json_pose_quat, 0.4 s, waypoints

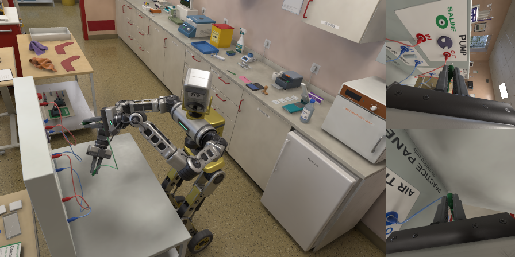R 596 -37 152, 49 49 -72, -87 21 -45, 12. L 612 35 499, 80 -56 -23, 0 -38 92, 12. Base. Camera 812 968 1168, -50 -63 -59, -83 55 11
{"right": {"position": [0.596, -0.037, 0.152], "rotation": [0.373, -0.629, 0.682, 0.015], "gripper": 0.012}, "left": {"position": [0.612, 0.035, 0.499], "rotation": [0.498, 0.744, 0.245, 0.371], "gripper": 0.012}, "base": [0.000, 0.000, 0.000]}

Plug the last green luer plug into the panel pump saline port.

{"right": {"position": [0.611, -0.003, 0.265], "rotation": [0.487, -0.643, 0.573, -0.146], "gripper": 0.000}, "left": {"position": [0.629, 0.109, 0.479], "rotation": [0.620, 0.655, 0.297, 0.315], "gripper": 0.000}}
